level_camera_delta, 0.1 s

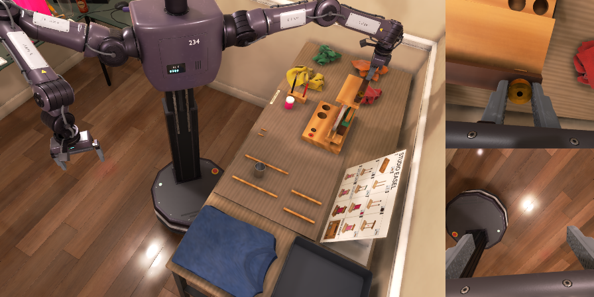R -435 841 574, 0 100 0, -95 0 -30, 110. L 698 873 1102, -1 100 0, 42 0 91, 27. Base. Camera 2000, 3 80 61, 100 -3 0

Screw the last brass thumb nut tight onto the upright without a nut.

R499500500500500500500 L499499500500507500473 B500500500
